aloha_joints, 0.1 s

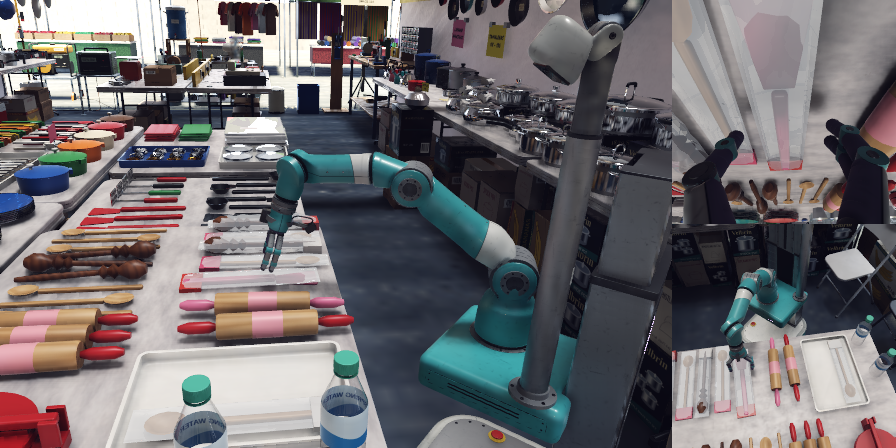R joints -24 46 49 -16 81 -138, 565 249 66, 21 22 -95, -73 69 0, 82, tips 0 -49 122, 10 48 123, -10 48 123. Torso joints 319. Camera -234 1061 599, 55 -75 -37, -80 -60 3
[-0.410, 0.801, 0.863, -0.275, 1.415, -2.407, 0.78, 0.000, -0.049, 0.122, 0.010, 0.048, 0.123, -0.010, 0.048, 0.123, 0.319]

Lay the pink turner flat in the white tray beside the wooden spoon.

[-0.411, 0.802, 0.948, -0.233, 1.309, -2.381, 0.78, 0.000, -0.049, 0.122, 0.010, 0.048, 0.123, -0.010, 0.048, 0.123, 0.319]
